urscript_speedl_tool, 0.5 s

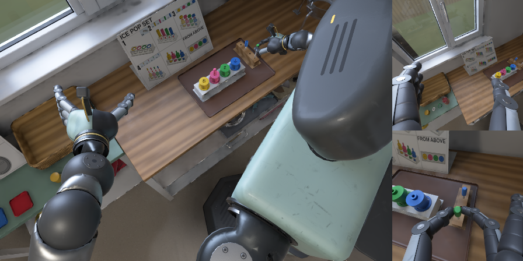R 237 985 816, -58 67 47, 60 -4 80, 9, tips 0 -14 144, 23 96 135, 0 13 146, -23 97 134. L -255 495 281, -27 45 85, 95 28 15, 126, tips 0 76 145, 23 -74 147, 0 -74 147, -23 -74 147. Base. Camera 1902, -5 93 37, 100 6 0

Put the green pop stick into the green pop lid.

speedl(in_tool([0.139, -0.100, -0.055, 0.20, 0.00, -0.19]), a=5) # right
rq_move(255) # right
set_thumb([0.000, 0.002, -0.001]) # right
set_index([0.000, -0.009, 0.006]) # right
set_middle([0.000, 0.000, 0.000]) # right
set_ring([0.000, -0.012, 0.008]) # right
speedl(in_tool([0.000, 0.001, 0.000, 0.00, 0.00, 0.00]), a=5) # left
rq_move(0) # left
set_thumb([0.000, 0.000, 0.000]) # left
set_index([0.000, 0.000, 0.000]) # left
set_middle([0.000, 0.000, 0.000]) # left
set_ring([0.000, 0.000, 0.000]) # left
set_base([0.000, 0.000, 0.000])
